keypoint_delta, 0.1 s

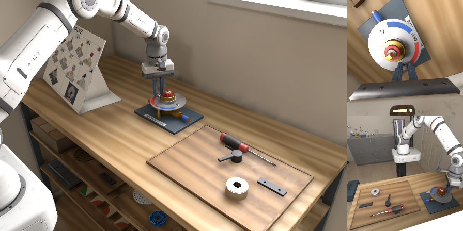R -61 557 1083, 0 100 2, -95 1 -32, 14. Base. Camera 639, 0 52 85, 100 1 0

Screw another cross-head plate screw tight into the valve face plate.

R500500500491499513510500484 B500500500
